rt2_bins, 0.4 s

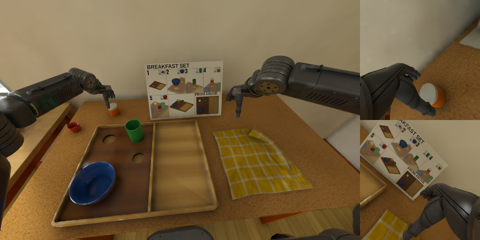R 508 -255 175, 0 0 -100, 100 0 0, 81, tips 13 -10 103, 18 89 104, 3 90 105, -11 90 102, -24 88 86. L 714 294 86, 0 0 -100, -100 1 0, 74, tips 12 4 105, 18 -83 105, 3 -83 105, -11 -83 102, -23 -83 88. Base. Camera 135 -9 504, 70 -7 -71, -10 -99 0

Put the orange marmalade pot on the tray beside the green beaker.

0 128 128 128 128 128 128 0 128 128 128 128 128 128 128 128 128 128 128 128 128 128 128 128 128 102 128 128 128 67 128 124 128 128 134 128 128 133 128 128 132 128 128 132 130 128 128 128
